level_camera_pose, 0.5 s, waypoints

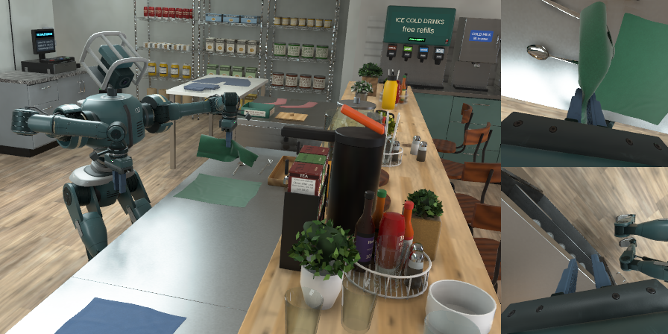R -440 637 1585, 0 100 1, -72 0 69, 26. L -72 603 2093, 0 100 1, -20 1 -98, 10. Base. Camera 749, 1 32 95, 100 -4 0
R390659646500600501428500569026 L482651773500600501480501402010 B500500500

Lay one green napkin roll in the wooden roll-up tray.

L482651773500600501480501402008 B495508500
